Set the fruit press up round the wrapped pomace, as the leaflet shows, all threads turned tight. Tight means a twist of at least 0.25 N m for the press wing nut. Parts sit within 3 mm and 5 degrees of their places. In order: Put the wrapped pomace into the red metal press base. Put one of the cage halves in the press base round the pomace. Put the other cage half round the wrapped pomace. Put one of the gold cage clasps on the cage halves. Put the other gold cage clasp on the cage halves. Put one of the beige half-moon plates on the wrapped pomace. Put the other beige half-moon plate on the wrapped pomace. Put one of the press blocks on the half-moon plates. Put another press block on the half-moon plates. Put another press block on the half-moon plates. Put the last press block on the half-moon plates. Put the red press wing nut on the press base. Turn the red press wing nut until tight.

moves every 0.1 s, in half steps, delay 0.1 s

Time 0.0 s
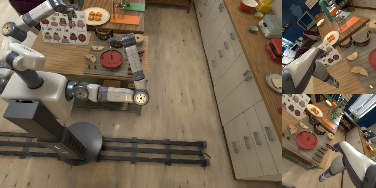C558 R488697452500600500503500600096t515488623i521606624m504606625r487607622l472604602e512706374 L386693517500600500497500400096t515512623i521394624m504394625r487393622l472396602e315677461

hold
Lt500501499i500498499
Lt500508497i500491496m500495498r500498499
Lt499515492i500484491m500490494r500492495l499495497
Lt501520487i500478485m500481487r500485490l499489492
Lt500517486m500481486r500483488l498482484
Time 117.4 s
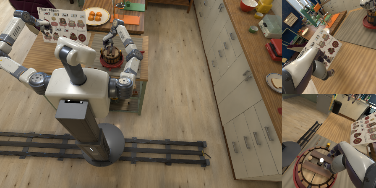C558 R447748512511595470401513504013t515527624i515566626m507545562r490542556l478542551e501714457 L332722516500600500449500414016t515475624i515431626m506456574r490460566l479461559e300691419

Rm500499506r500499504
Rm499500507r500497505l501498506
Rt500505500i500494500m499500509r500498508l501498507
hold
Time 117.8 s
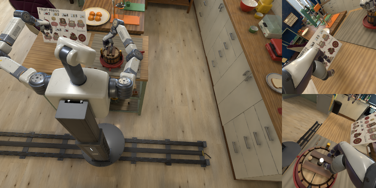C558 R447748512511595470401513504013t515527624i515567626m506544569r490540561l479540555e501714457 L332722516500600500449500414016t515475624i515431626m506456574r490460566l479461559e300691419

Ri501493499
Rt500502500m500500501r500501501
Rt500506498i501492497m500500498r500501498l500500499
Rt501511496i501489496m500500497r500500497l501500497
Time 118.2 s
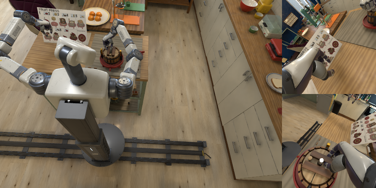C558 R447748512511595470401513504009t515529625i516563626m506544574r490540566l479539560e501714457 L332722516500600500449500414016t515475624i515431626m506456574r490460566l479461559e300691419

Rt501512496i501489496m500500497r500500497
R502500499t501512497m500500497r500500497l501500497
R500500497i502489497m500500497r500500497l500500497
Rm500500497r500500497
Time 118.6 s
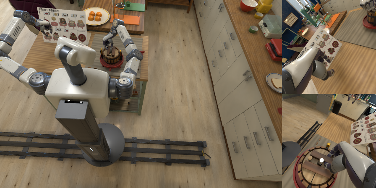C558 R447748512511595470401513504008t515530624i515562625m506544571r490540562l479539556e501714457 L332722516500600500449500414016t515475624i515431626m506456574r490460566l479461559e300691419

R500500497m500500497r500500497l500500498
Rm500500497r500500497l500501498
hold
Rm500500497r500501498l500501498
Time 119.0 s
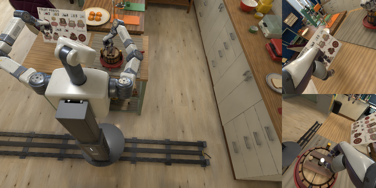C558 R447748511511595470401513504008t515530624i516563625m506544567r490540558l479540553e501715457 L332722516500600500449500414016t515475624i515431626m506456574r490460566l479461559e300691419

hold
hold
R497500500m500501498r499501499l500501499
hold
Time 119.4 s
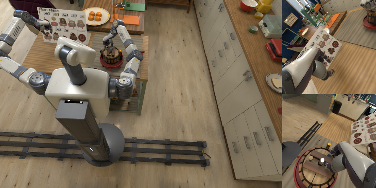C558 R447748511511595470401513504008t515530624i516563625m506545564r490541557l479540552e501715457 L332722516500600500449500414016t515475624i515431626m506456574r490460566l479461559e300691419

hold
Rt501508498i501491498r500501499
R500498500t500503499i500497499r501500500
Rt500499500i500501500m500500501
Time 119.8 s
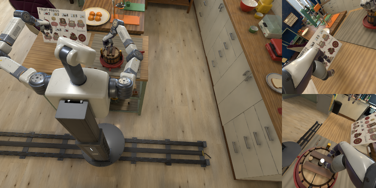C558 R447748511511595470401513504009t515530624i516563626m506545563r490542556l478541551e501715457 L332722516500600500449500414016t515475624i515431626m506456574r490460566l479461559e300691419

R500498500t500497500i500503500r500499501
R500498500
hold
R500498500i500501500m500500502r500500502l500499501
